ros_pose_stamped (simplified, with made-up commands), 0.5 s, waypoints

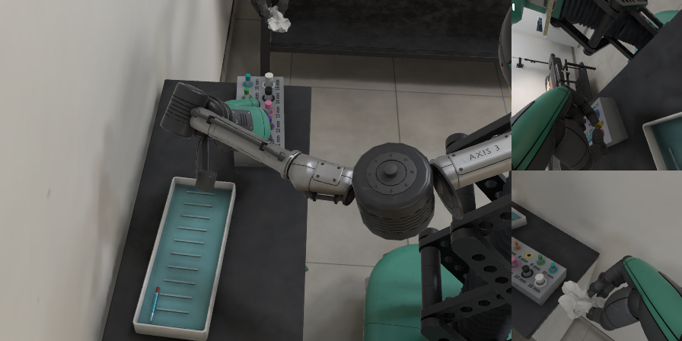R 506 -247 118, -9 36 -93, 96 28 1, 8, tips 11 30 125, 24 53 126, 5 51 128, -10 43 56, -22 42 51. L 515 74 76, 18 -46 -87, 95 31 4, 0, tips 18 -35 106, 19 -53 108, 7 -44 63, -10 -43 56, -22 -41 51. Base. Camera 385 897 960, 9 -65 -75, -99 -13 0
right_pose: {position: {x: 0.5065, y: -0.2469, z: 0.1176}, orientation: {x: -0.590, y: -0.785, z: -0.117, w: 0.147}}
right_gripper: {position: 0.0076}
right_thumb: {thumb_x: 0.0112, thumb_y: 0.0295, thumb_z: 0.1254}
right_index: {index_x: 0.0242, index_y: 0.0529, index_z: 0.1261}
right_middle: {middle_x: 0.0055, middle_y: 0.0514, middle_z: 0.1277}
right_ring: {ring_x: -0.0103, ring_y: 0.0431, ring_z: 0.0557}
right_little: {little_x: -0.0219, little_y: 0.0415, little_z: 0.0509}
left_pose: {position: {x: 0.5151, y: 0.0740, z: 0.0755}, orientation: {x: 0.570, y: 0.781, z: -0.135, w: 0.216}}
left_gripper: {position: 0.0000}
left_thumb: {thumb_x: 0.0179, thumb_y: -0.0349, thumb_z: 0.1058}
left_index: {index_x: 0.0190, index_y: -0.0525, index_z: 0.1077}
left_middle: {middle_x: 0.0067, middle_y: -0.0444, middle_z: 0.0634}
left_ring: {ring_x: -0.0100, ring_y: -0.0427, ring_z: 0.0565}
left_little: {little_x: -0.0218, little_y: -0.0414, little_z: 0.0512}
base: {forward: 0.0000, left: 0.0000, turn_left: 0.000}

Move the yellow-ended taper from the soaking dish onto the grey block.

right_pose: {position: {x: 0.5065, y: -0.2470, z: 0.1180}, orientation: {x: -0.590, y: -0.785, z: -0.117, w: 0.147}}
right_gripper: {position: 0.0000}
right_thumb: {thumb_x: 0.0159, thumb_y: 0.0496, thumb_z: 0.1204}
right_index: {index_x: 0.0215, index_y: 0.0447, index_z: 0.1232}
right_middle: {middle_x: 0.0054, middle_y: 0.0396, middle_z: 0.1220}
right_ring: {ring_x: -0.0107, ring_y: 0.0427, ring_z: 0.0556}
right_little: {little_x: -0.0211, little_y: 0.0414, little_z: 0.0514}
left_pose: {position: {x: 0.4984, y: 0.0538, z: 0.0717}, orientation: {x: 0.719, y: 0.640, z: -0.162, w: 0.216}}
left_thumb: {thumb_x: 0.0179, thumb_y: -0.0389, thumb_z: 0.1034}
left_index: {index_x: 0.0200, index_y: -0.0463, index_z: 0.1044}
left_middle: {middle_x: 0.0066, middle_y: -0.0445, middle_z: 0.0635}
left_ring: {ring_x: -0.0101, ring_y: -0.0429, ring_z: 0.0563}
left_little: {little_x: -0.0213, little_y: -0.0409, little_z: 0.0519}
base: {forward: 0.0001, left: 0.0000, turn_left: 0.000}
